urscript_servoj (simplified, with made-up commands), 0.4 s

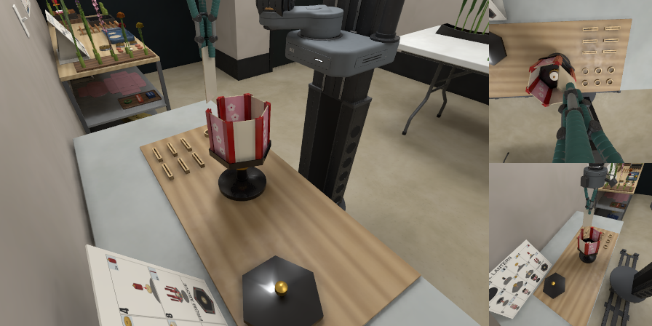R joints 35 -66 27 68 -29 97 -38, 545 126 401, 6 4 -100, 64 -77 1, 6. Torso joints 845. Base. Camera 809 723 594, -39 -67 -63, -85 53 -3
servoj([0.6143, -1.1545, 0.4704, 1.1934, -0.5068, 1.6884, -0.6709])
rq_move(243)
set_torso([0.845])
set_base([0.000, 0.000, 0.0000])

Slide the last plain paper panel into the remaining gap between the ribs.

servoj([0.6213, -1.1662, 0.4774, 1.2050, -0.4927, 1.6661, -0.6518])
rq_move(254)
